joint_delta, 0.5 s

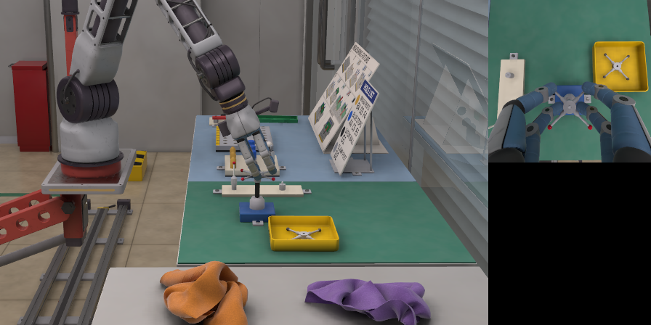R joints 47 23 110 32 34 17, 733 -370 997, 41 0 -91, 1 -100 1, 37, tips 19 -27 146, 18 27 147, -18 18 148, -18 -19 149. Torso joints 399. Camera 639 -2116 1534, 3 96 -29, 100 -3 1

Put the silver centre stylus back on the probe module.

R477449503417582417493t500503500i500496500m500505498r500496498
